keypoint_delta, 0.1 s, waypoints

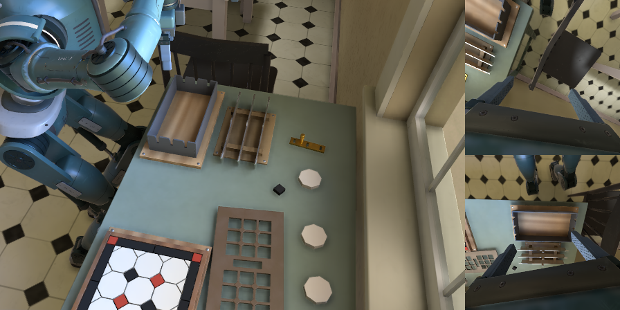R -132 601 851, 0 100 0, -6 0 100, 110. L 28 595 1166, 0 100 0, -6 0 100, 110. Base. Camera 1658, 3 76 65, 100 -4 0

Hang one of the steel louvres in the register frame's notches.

R500500500 L500500500 B517500526
